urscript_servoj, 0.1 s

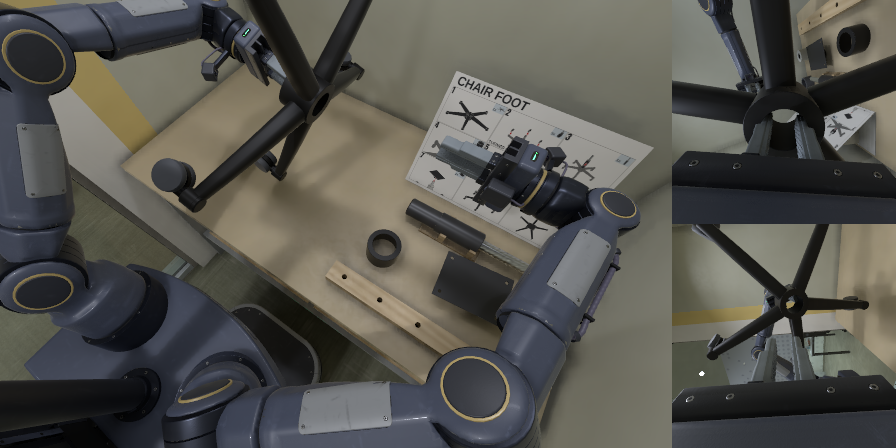R joints 39 54 43 46 36 99 -5, 580 -258 364, -1 100 0, 0 0 -100, 17. L joints -12 43 -23 66 68 90 142, 576 43 349, -3 -96 -28, 33 26 -91, 27. Torso joints 510. Base. Camera 221 -301 743, 36 27 -89, 57 -82 -2
servoj([0.6825, 0.9416, 0.7420, 0.8025, 0.6333, 1.7356, -0.0819]) # right
rq_move(217) # right
servoj([-0.2159, 0.7492, -0.4060, 1.1573, 1.1920, 1.5642, 2.4809]) # left
rq_move(193) # left
set_torso([0.510])
set_base([0.000, 0.000, 0.0000])

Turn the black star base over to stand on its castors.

servoj([0.6690, 0.9089, 0.7825, 0.9579, 0.6227, 1.5897, -0.1167]) # right
servoj([-0.1911, 0.7607, -0.3436, 1.2070, 1.3180, 1.5468, 2.4668]) # left
rq_move(174) # left
